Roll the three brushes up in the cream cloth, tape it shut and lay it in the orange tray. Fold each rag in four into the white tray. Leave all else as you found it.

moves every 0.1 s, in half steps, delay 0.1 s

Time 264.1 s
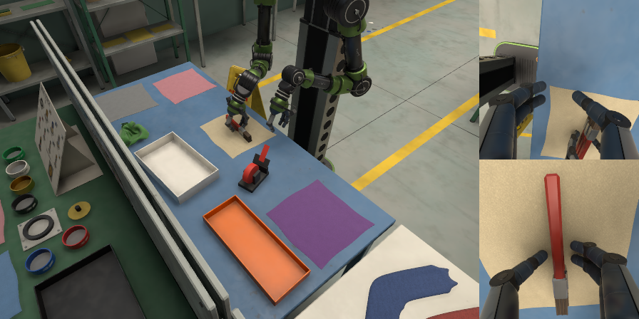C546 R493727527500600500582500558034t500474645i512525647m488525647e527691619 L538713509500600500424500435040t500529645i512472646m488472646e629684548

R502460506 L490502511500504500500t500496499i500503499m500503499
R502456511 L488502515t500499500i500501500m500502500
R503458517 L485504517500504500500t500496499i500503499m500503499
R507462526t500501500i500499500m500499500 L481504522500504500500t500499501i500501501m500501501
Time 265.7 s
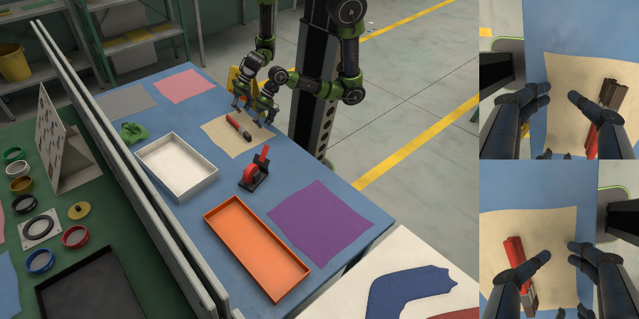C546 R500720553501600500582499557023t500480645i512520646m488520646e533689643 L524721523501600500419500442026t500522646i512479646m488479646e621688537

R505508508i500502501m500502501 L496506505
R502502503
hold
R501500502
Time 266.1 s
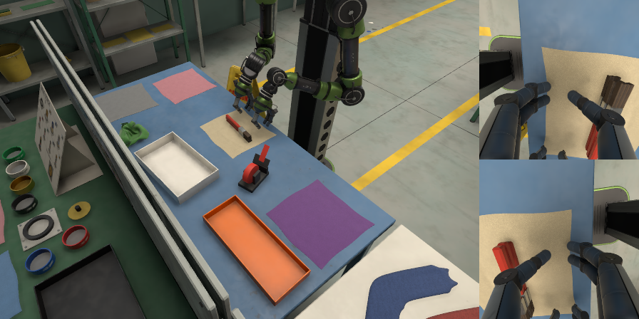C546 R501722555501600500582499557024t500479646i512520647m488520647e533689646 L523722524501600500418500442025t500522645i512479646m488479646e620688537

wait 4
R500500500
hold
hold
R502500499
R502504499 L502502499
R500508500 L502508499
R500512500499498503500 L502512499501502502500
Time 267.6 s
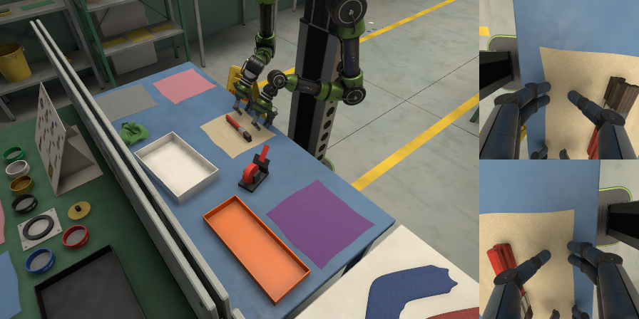C546 R501725555500600500582500558025t500479646i512520647m488520647e533689647 L523725524500600500418500443025t500522645i512479646m488479646e622688537

R500512500 L500512500
R500508500 L500508500
hold
hold
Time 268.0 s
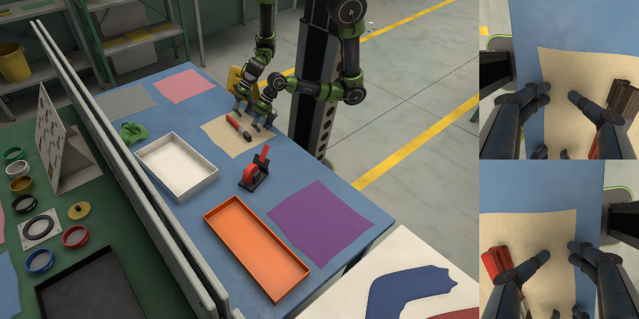C546 R501727555500600500582500558026t500478646i512520647m488521647e534689647 L523727524500600500418500443025t500522645i512479646m488479646e622687537

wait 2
R500502500 L501502502
R500504500 L501504502
R501506502
R501506502 L500504500
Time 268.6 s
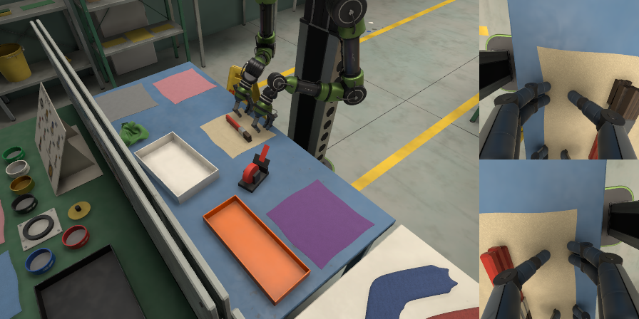C546 R501728554500600500582500558026t500478646i512520647m488521647e534689647 L523728524500600500418500443025t500522645i512479646m488479646e622687537

Ri500501500 L500506500
Lt500501500m500499500
Li500500501
Rt500501500 L502504499i500499501
R500504500t500507498i500495499m500495499 Lt500493498i500505499m500505499
R499504498t500515495i500489497m500489497 L499504498t500485495i500511497m500511497
R496504498t500521491i500484494m500484494 L496502498t500480492i500515495m500516495
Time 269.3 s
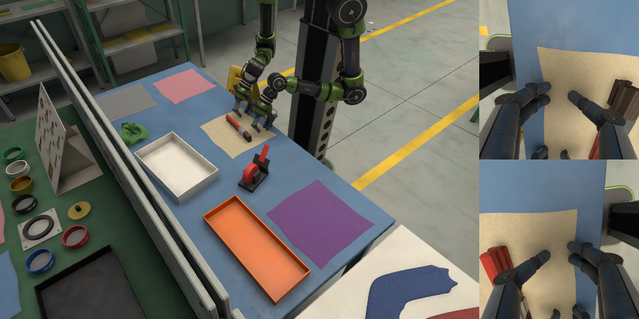C546 R501728554500600500582500558024t500479645i512520646m488520646e534688647 L523728524500600500418500443024t500521645i512480646m488480646e622687537

Rt500517492i500486495m500486495 L495502496t500483493i500513496m500514496
R496502498t500511496i500490497m500490497 L496500498t500489496i500510497m500510497
R496502498i500494499m500494499 L496502498i500507499m500507499
R496504498t500503500 Lt500497500i500504499m500505499
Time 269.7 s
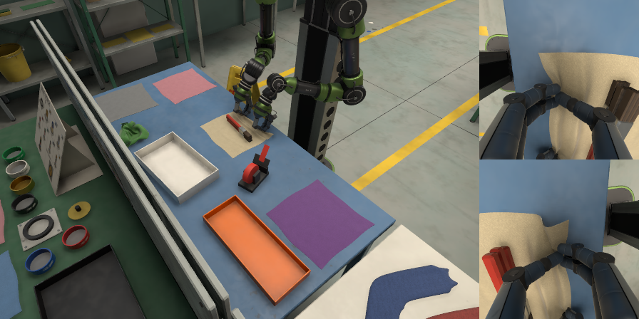C546 R500729554500600500582500558000t500497638i512506642m488507642e534689647 L522729524500600500418500443000t500502638i512494642m488494642e622688538

R496504498t500504499i500495499m500495499 L496504498t500498501i500503500m500504500
R498506497t500503500i500496499m500496499 Lt500498501m500503500
Rt500505499i500495499m500495499 L496504498t500496499i500504499m500504499
R496506498t500507497i500493498m500493498 L498504497t500495498i500505498m500505498
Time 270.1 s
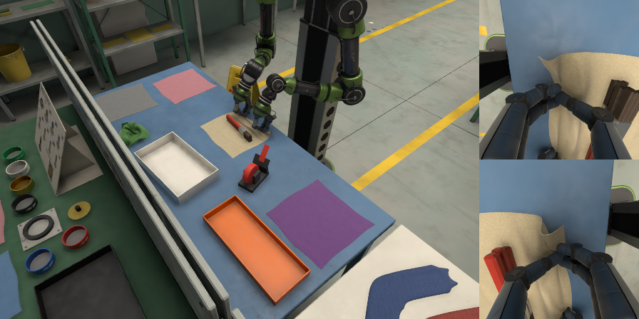C546 R500729553500600500582500558000t500498639i512505643m488505643e534689646 L521729523500600500418500443000t500503640i512495643m488495643e621688538

R496506498t500508496i500492497m500492497 L498504497t500493497i500507498m500507498
R496504498t500508496i500491497m500491497 L498504497t500491496i500508497m500509497
R496504498 L496504498i500509497
R496504498 L495506496t500490495i500509496m500509496
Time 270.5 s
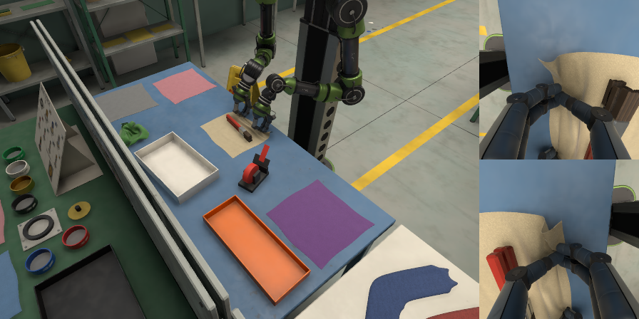C546 R499729553500600500582500558000t500498640i512504643m488504643e534689646 L521729523499600500418500443000t500502640i512495643m488496644e620688538

R496504498t500509496 Lm500509496
L499504498i500509496
Ri500491496m500491496
hold
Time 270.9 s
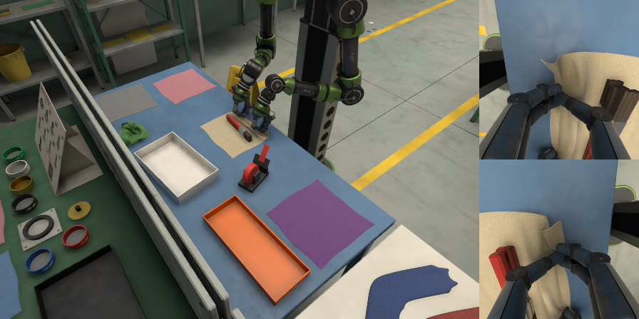C546 R499729553500600500582500558000t500498640i512504643m488504644e534689645 L520729522500600500418500443000t500502640i512496643m488497644e619688538

Rt500510495 Lm500509496
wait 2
R499502498 L501502497
R497500499 L499500498
R497494499502500499500 L498494497
R497488499i500490496 L498488497501500497500t500490495i500510496
R496480498502500496500 L495480496502498496500
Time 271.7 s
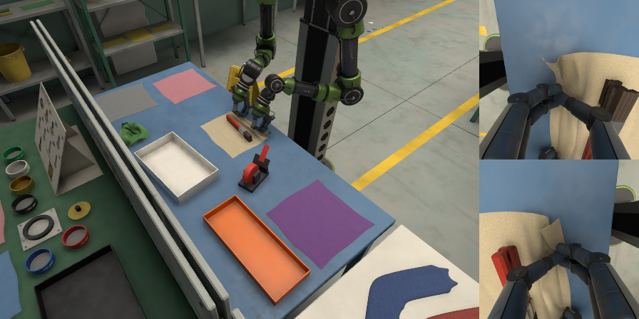C546 R498728552500600500582500558000t500499640i512504644m488504644e534689645 L520728522500600500418500443000t500501640i512496644m488497644e619688538

R495476496504500495500 L495476496503498493500m500510495
R492474495506500491500m500490496 L492474495505500492500
R491474494508500490500 L491476494505500490500t500490495
R491478494509500487500t500493505i500502503m500503503 L489476493507500489500
